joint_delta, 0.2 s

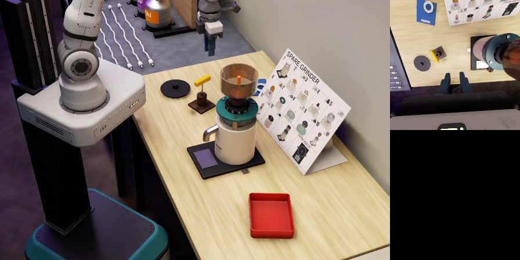R joints -53 14 118 1 48 -3, 318 348 324, 0 1 -100, 82 -57 -1, 22. Torso joints 574. Base. Camera 1200 -1017 1343, -43 63 -64, 82 57 0

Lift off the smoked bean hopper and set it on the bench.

R555492459496550449500 B500500500
